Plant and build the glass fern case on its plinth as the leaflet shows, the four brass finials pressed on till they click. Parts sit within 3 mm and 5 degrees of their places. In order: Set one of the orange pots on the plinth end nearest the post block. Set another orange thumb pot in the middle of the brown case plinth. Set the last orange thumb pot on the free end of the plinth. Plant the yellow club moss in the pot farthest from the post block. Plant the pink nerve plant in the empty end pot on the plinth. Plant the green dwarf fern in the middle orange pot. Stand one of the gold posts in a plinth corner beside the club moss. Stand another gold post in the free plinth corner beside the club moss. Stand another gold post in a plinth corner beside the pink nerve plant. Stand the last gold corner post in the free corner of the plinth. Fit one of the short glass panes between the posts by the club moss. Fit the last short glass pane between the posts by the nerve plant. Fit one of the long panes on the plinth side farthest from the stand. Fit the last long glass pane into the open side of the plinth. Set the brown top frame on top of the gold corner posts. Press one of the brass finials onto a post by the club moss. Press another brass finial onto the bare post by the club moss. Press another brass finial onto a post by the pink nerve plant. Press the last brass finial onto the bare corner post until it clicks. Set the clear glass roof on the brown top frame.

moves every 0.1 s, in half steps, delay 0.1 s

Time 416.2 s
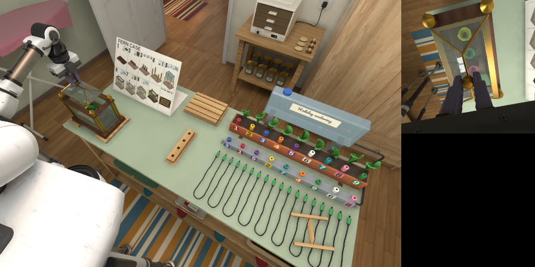C557 R370668423499600496552504585017e347634341

R502534500
R500540498
R500538500e494512499
R500534500
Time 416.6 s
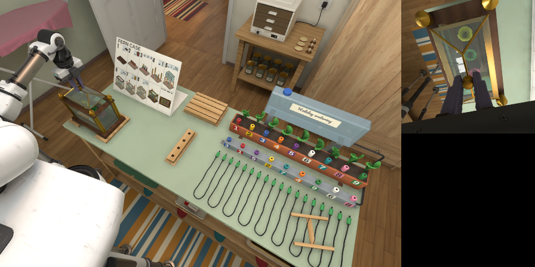C557 R370675423499600495552505585017e345637341

R500526500
R500514498
R500504500
hold
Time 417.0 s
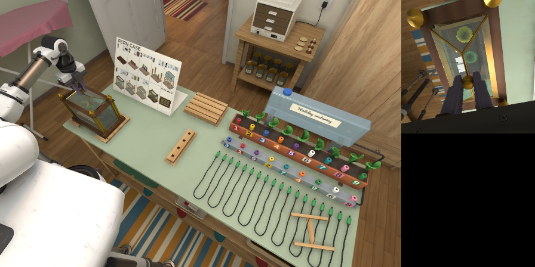C557 R370679423499600496552504585017e345639340

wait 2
R500502500498500500540
R500502500498500500540
R500504500500500500540
R500504500500500500540
R500502500500500500540
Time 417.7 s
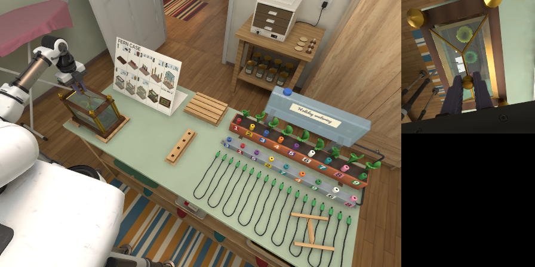C557 R370679423499600495552504585031e345639340

R500498500500500500540
R500498500500500500538
hold
hold
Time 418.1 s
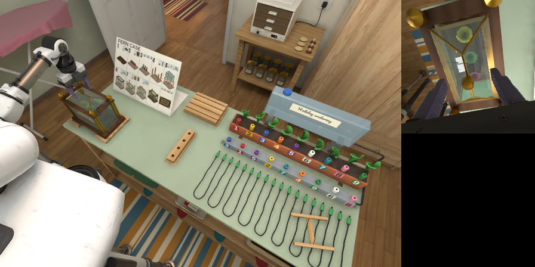C557 R370679423499600495552505585084e345639340

hold
R500486500
R500460498
R504436489e510468496
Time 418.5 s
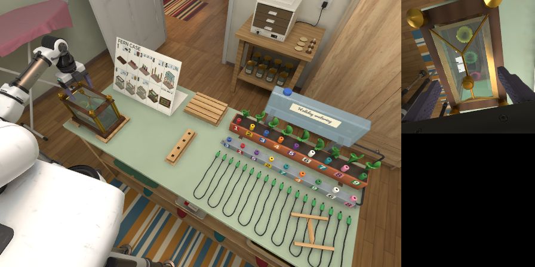C557 R370675423499600495552505585091e345638341

R510424474e508458485
R518430450e497460468
R525452429e484472450
R531470416e478482441
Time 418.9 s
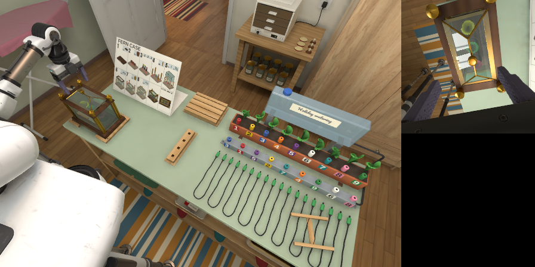C557 R372663415499600496552504585091e345630334

R532480412e478488439
R530484420e481490446
R524488437e487492458
R518494459
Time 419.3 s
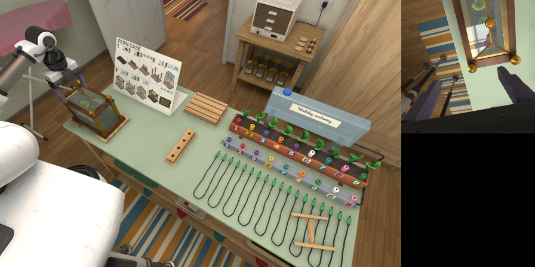C557 R379658398498600496552504585091e341627322

hold
R501500496
hold
hold
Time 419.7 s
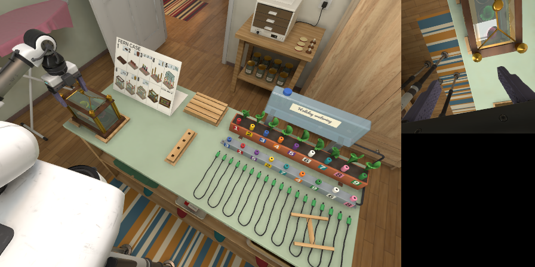C557 R380658394499600495552505585091e340627321

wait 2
R500500502
hold
R500500502
hold
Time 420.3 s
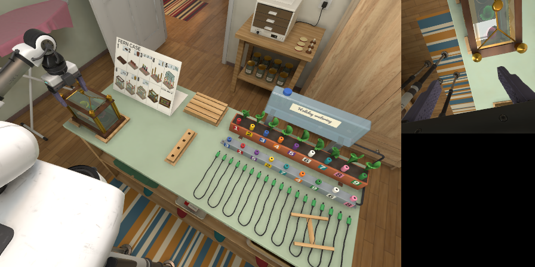C557 R380658395499600495552505585091e341627321

hold
hold
hold
hold
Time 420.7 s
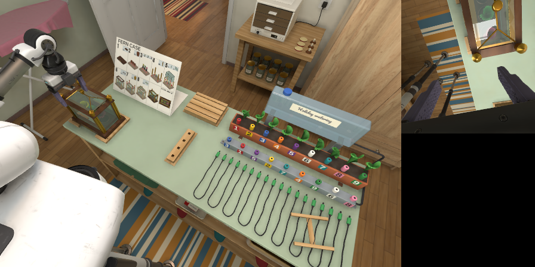C557 R380658395499600495552505585091e341627321

hold
hold
hold
hold
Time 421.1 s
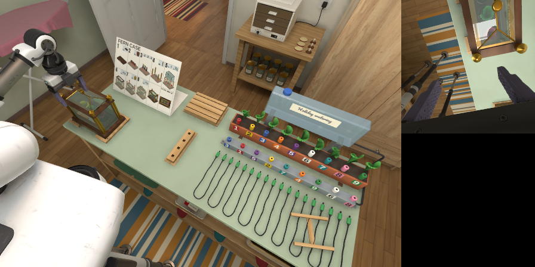C557 R380658395499600495552505585091e341627321

done
